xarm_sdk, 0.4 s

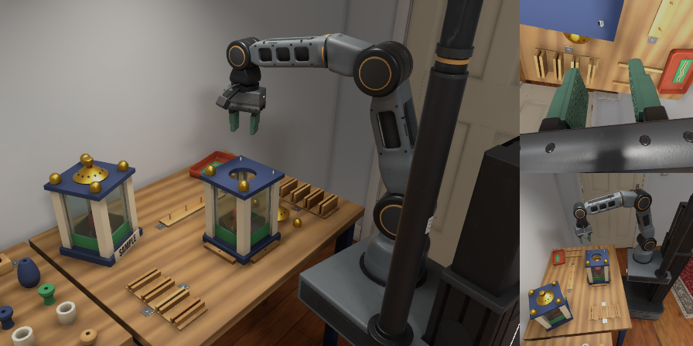R 474 140 1068, 0 1 -100, 83 56 1, 42. Base. Camera -392 776 1516, 69 -55 -48, -61 -79 2
arm.set_servo_cartesian([474.2, 139.7, 1068.0, 179.7, -0.8, 123.8])
arm.set_gripper_position(381)
base.move(0.0, 0.0, 0.0)

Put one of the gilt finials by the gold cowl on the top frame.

arm.set_servo_cartesian([489.9, 83.7, 969.2, 179.7, 0.0, 174.9])
